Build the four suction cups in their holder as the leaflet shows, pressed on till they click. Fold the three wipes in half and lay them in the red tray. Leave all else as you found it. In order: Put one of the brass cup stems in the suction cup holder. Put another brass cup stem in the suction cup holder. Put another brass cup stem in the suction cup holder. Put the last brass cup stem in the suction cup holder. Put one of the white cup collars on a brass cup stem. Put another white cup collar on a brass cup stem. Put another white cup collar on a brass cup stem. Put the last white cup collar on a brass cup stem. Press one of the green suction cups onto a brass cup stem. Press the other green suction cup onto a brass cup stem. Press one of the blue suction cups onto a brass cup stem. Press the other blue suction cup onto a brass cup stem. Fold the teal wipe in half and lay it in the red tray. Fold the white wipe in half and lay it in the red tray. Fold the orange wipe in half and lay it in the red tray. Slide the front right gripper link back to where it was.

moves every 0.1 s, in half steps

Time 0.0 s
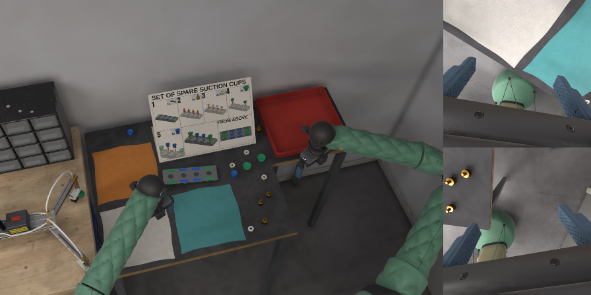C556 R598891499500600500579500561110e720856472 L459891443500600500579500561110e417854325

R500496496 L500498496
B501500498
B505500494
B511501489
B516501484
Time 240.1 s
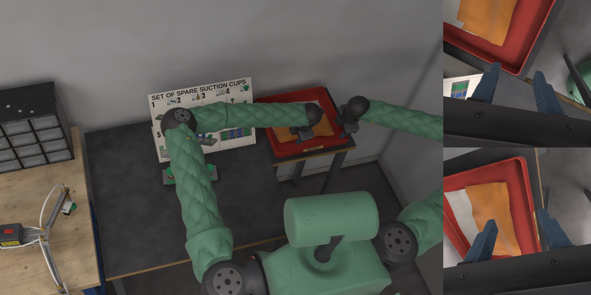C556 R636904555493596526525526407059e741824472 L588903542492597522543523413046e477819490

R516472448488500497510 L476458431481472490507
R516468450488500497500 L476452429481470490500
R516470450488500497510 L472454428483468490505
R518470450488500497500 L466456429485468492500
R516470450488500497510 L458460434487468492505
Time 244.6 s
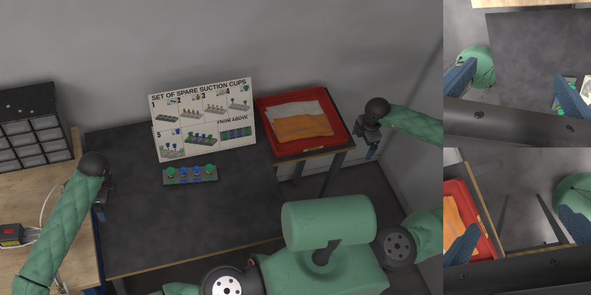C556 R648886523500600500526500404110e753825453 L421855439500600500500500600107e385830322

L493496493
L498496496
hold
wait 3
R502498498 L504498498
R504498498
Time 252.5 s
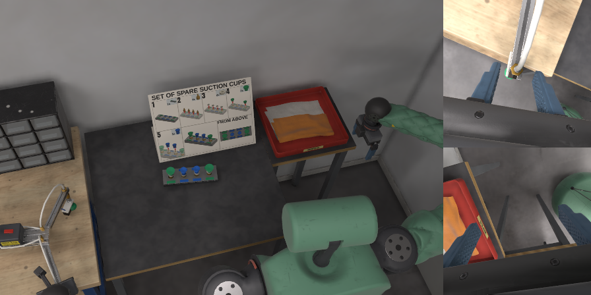C556 R648886523500600500526500404110e753824453 L386891384476585547589500546046e453877249

L493522511e483464494
L495520511e486484500
L495518509e488488501
L495514505502500500497e490480499
L496510503502500500497
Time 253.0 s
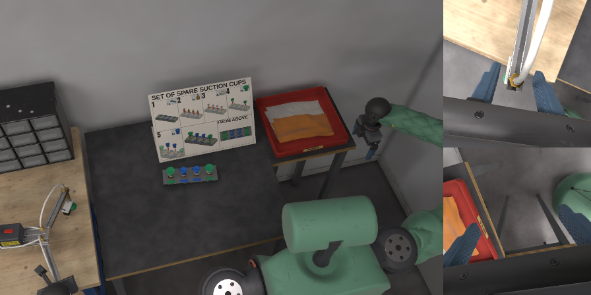C556 R648886523500600500526500404110e753824453 L385896387476585547589500546043e450870248

L498506502
L500502500
hold
hold
L500498498500500500460
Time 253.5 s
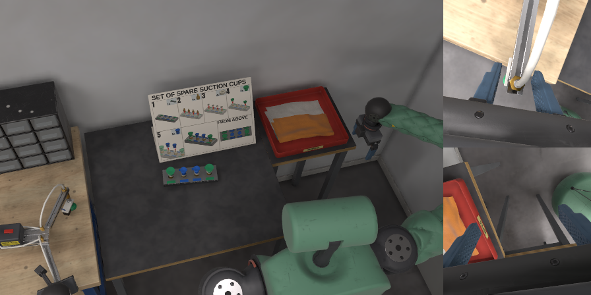C556 R648886523500600500526500404110e753824453 L385897387476585547589500546033e450870248

L500498498500500500460
L500498498500500500478
L500498498500502500500
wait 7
L502494498
L502492498500504500500
L502488498
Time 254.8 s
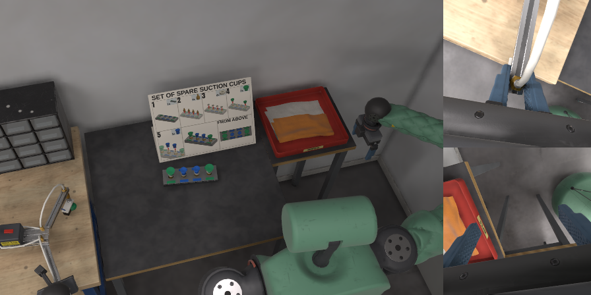C556 R648886523500600500526500404110e753824453 L384897387475585547589500546020e450869248

L502486500
L505488505500502500500
L509490507500500500500
L509492507502498500500
L509492507502498500500
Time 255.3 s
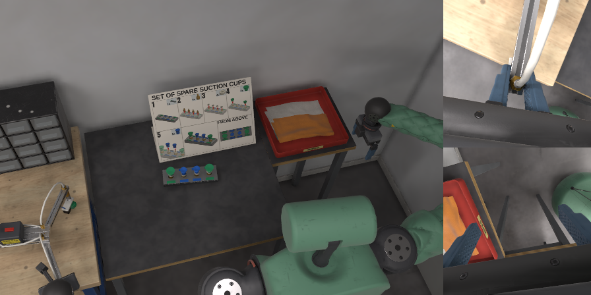C556 R648886523500600500526500404110e753824453 L385897389475585546588500547020e448869249

L509490507500498500500
L509490507500496500500
L509492507502496500500e493508507
L509486505502496500500e493508507
L509486505500496500500e491504505
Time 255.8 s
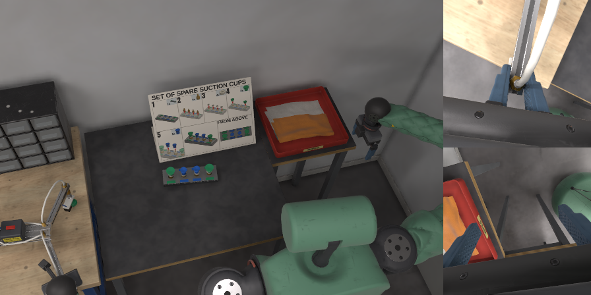C556 R648886523500600500526500404110e753824453 L387896392474585545586500550020e446869251

L509488505500494500500
L509492507
L507492507502494500500
L507490505502494500500
L507490505500494502500
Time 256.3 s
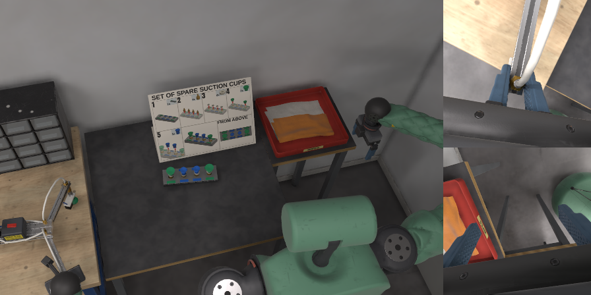C556 R648886523500600500526500404110e753824453 L388896394473585545585500553020e444869252

L507492505500492502500
L507492507502492502500
L507490507502492500500
L507490505500490502500
L507492505e489508511
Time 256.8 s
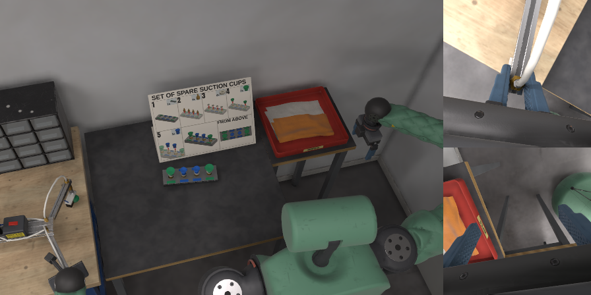C556 R648886523500600500526500404110e753824453 L390896397471585544583500556020e441869254

L507492505502490502500
L507492505502490502500
L505492505500490502500
L505490505500490502500
L505490505502490502500
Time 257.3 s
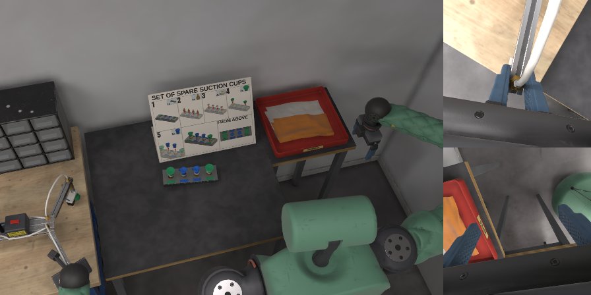C556 R648886523500600500526500404110e753824453 L392896400469585543581500558020e439870255

L507492507502490502500
L505492507500488502500
L505492507
L505492505502488502500
L506492503e490508513
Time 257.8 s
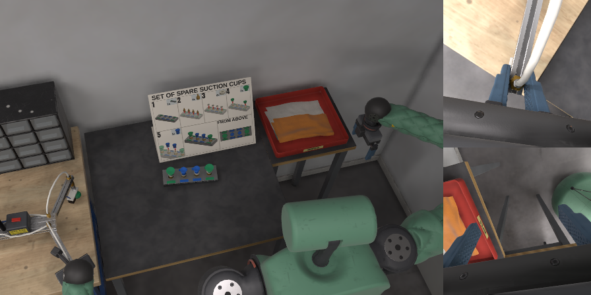C556 R648886523500600500526500404110e753824453 L393896402468585542579500561020e436870257

L504490502500490502500e486506512
Le489504511
hold
L501492494
hold
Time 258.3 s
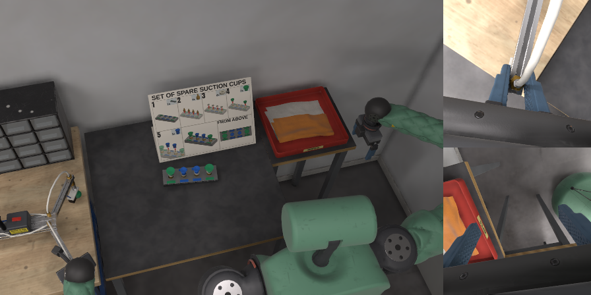C556 R648886523500600500526500404110e753824453 L394896403468585541578500562020e436870258

L502492498500490502500
L504492502500488502500
L504492502500488502500
L504492502502486502500
L506492503500486502500
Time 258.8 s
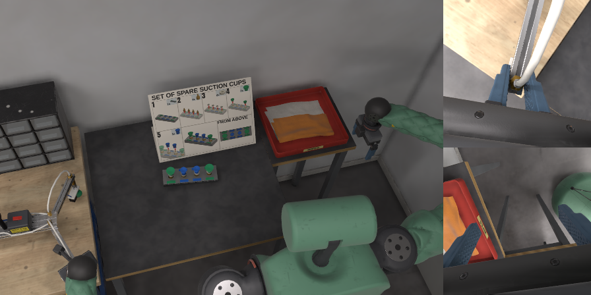C556 R648886523500600500526500404110e753824453 L395896405467585541576499565021e434870259

L505492505500484502500
L505492505
L503492504500486504500
L504490502500484504500
L506490503500484502500e482506518
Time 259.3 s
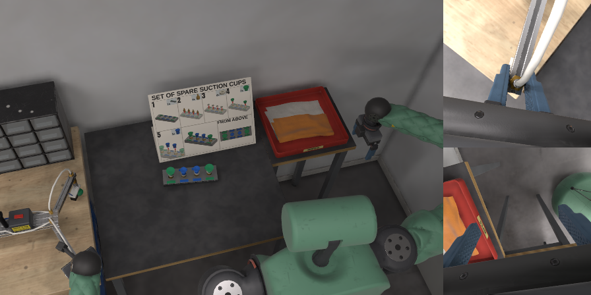C556 R648886523500600500526500404110e753824453 L396896407464585539573499569022e431870262

L506490503500486502500
L503492504500486504500
L503492504500484504500
L504492502500484502500
L504492502500484502500
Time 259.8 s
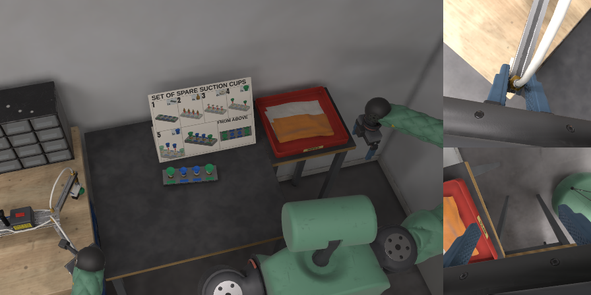C556 R648886523500600500526500404110e753824453 L397896409463585537569499572022e428870265

L504492502500484504500
L504492502500486504500
L506492503500486504500
L504492502500486502500
Le484504518
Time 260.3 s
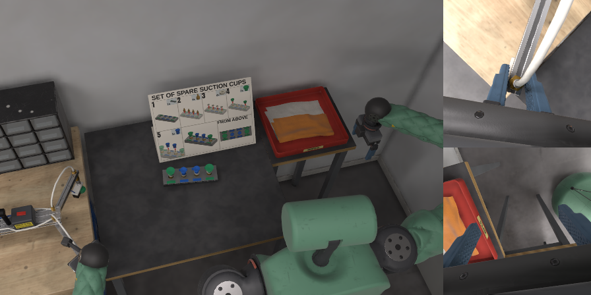C556 R648886523500600500526500404110e753824453 L399896411461585535566499575023e425869267

hold
L499492494500490504500
hold
hold
L495492493
L493492491500492504500
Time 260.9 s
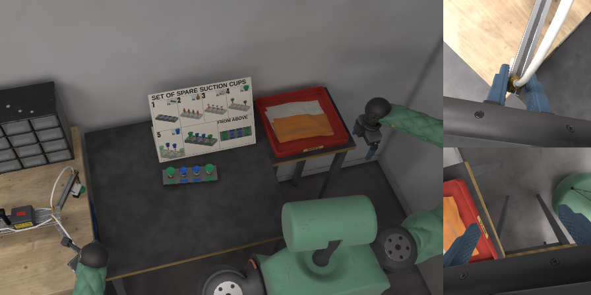C556 R648886523500600500526500404110e753824453 L398896411461585535565499576023e425870267

L489492489500494504500
L489492489
L489494489500494502500
L489494489500496502500
L489494489
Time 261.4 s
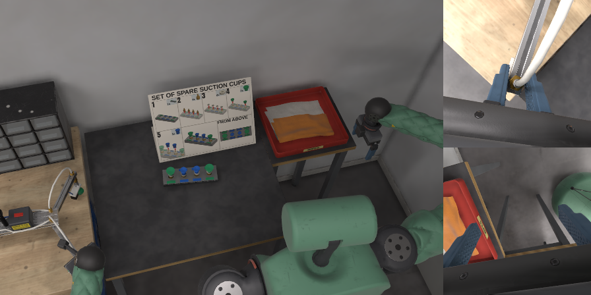C556 R648886523500600500526500404110e753824453 L396896409462585536567499574023e427870265

L491494489
L491492489498496504500
L489492489
L489494491500496502500e498504504
L491494491e498504504
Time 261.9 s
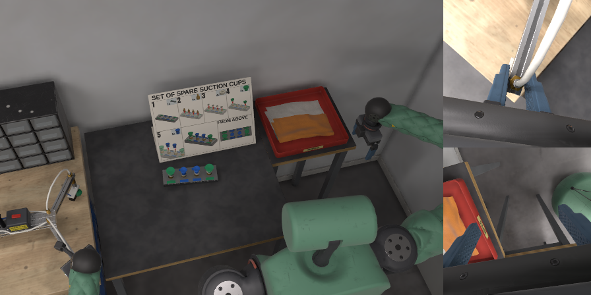C556 R648886523500600500526500404110e753824453 L394896407463585537569499572022e429871264

L493496491e495500505
L497500494498494504500e493498505
L499502494
L499502494
L499504494
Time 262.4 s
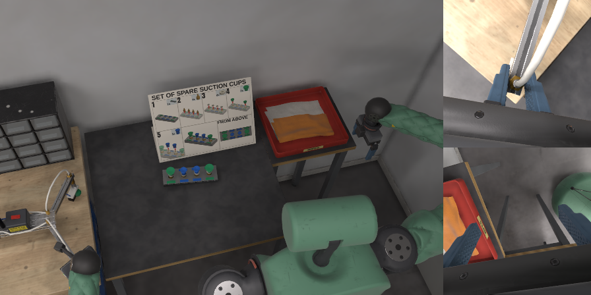C556 R648886523500600500526500404110e753824453 L394897407462585538570499572022e430871263

L499506494
L500508496498490500500
L504508498498488500500
L506508501498488500500
L510508503498488500500
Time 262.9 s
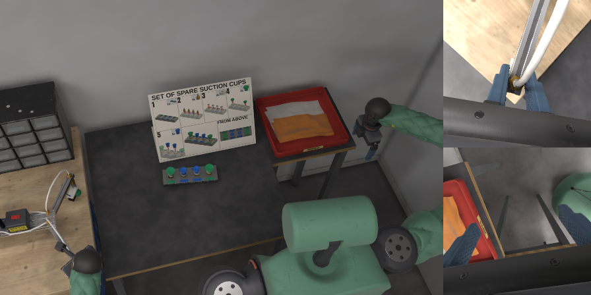C556 R648886523500600500526500404110e753824453 L394897408461584537568500573023e429870264

L510508503498488500500
L510508503498488500500
L510508503498488498500
L510508501498488498500
L510508501498490500500e484504516
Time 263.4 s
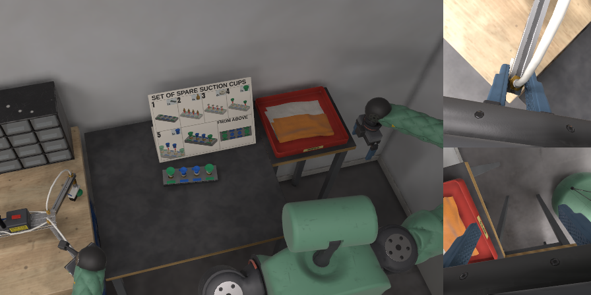C556 R648886523500600500526500404110e753824453 L396897409459584535564499577023e427870266

L510508501498490500500e484504518
L510506503498488498500
L510506503498488498500
L510506501498488500500
L510506501
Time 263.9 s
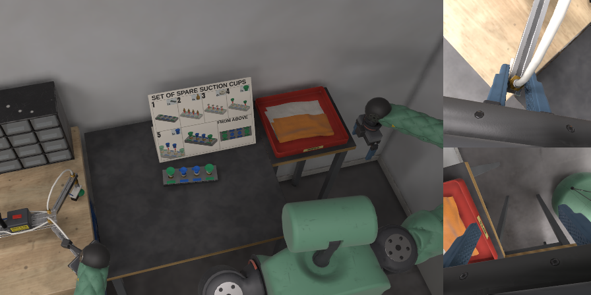C556 R648886523500600500526500404110e753824453 L398897411458584534561499579023e425871268

hold
hold
hold
L504504497498498500500
L504500497498504500500
L504498498498510500500e498496502
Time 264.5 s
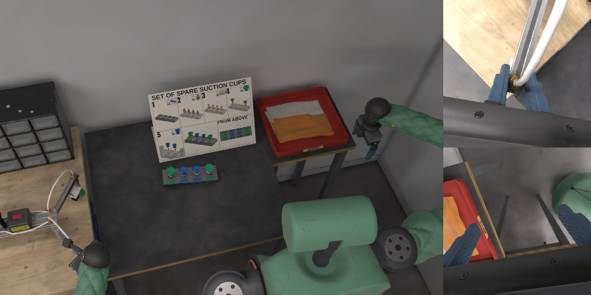C556 R648886523500600500526500404110e753824453 L398897411458584535563499577021e425870268

L502500498496510500529
L502500498498504500500
hold
hold
hold
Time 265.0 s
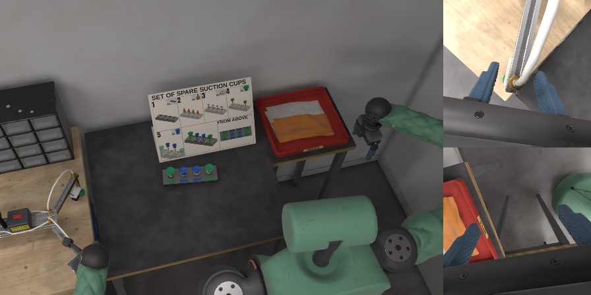C556 R648886523500600500526500404110e753824453 L398897411461584536567500574050e425870267

hold
hold
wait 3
L502492496496502498500
L505486493495502493500
L509480491493500491500
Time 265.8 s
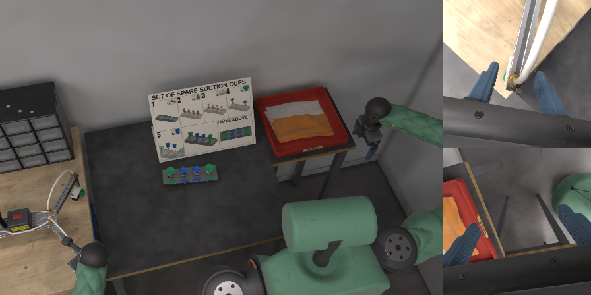C556 R648886523500600500526500404110e753824453 L399896411463586534568500574050e424869267

L512476487489500489500e480490518
L514468484486500484500e475488523
L516462482482500482500e467478526
L521456480480500479500e462474532
L523452479479500477503e460472533
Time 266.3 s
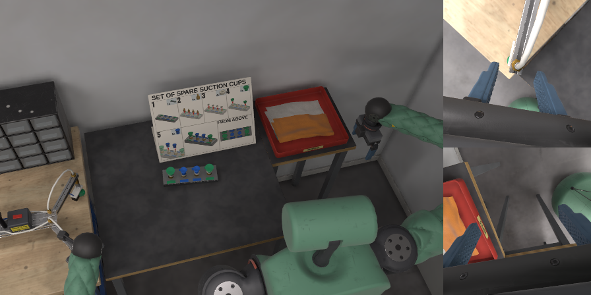C556 R648886523500600500526500404110e753824453 L403888407476594522568500574050e418865272

L526450481478504479500
L532452488480508481513e458452531
L537458496486516486500e463440526
L542462503489522491513e467442524
L547464508491528493500e466444528
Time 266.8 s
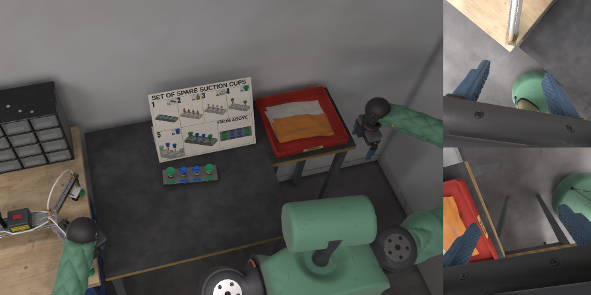C556 R648886523500600500526500404110e753824453 L412876405491599509575501566076e410854278

L549466512493530495511e466440530
L547470514493530495500
L547470514493530495509
L543472511494526497500
L539474509496524498507
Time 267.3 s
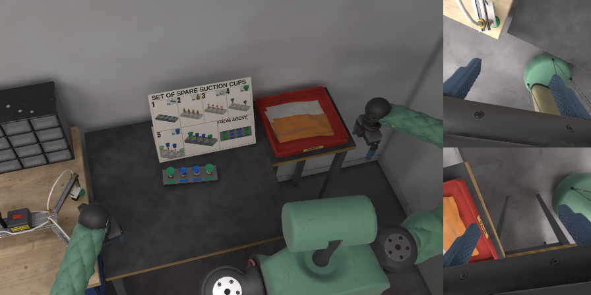C556 R648886523500600500526500404110e753824453 L424869409497600504590501543096e402844287

L533478508496520498500
L527480507496518498504
L524482505496516498500e480494534
L520486502496512498500
L516490502498508498500
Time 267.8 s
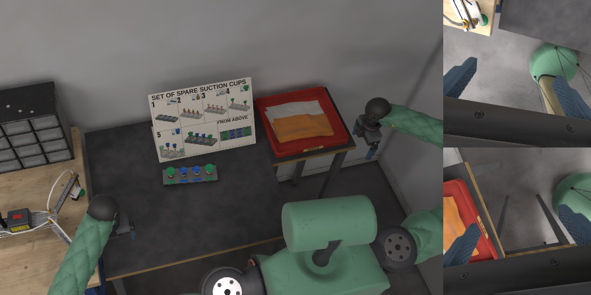C556 R648886523500600500526500404110e753824453 L431864411499600501596501528107e398842294

L510492501498506498500
L506494499
L502496498500502500500
hold
hold
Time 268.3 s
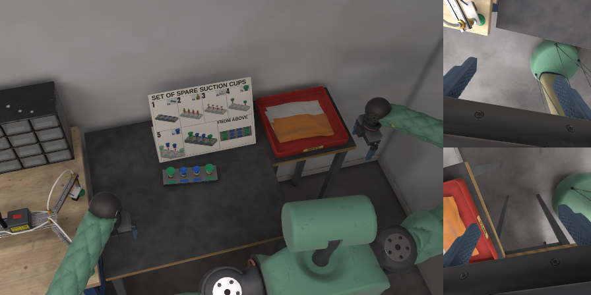C556 R648886523500600500526500404110e753824453 L432863412500600500597500525107e397841295

hold
hold
hold
hold
hold
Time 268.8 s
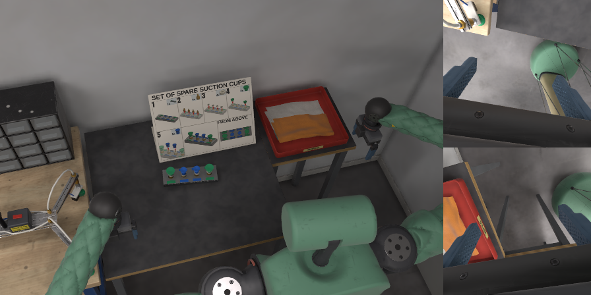C556 R648886523500600500526500404110e753824453 L432863412500600500597500525107e397841295

done
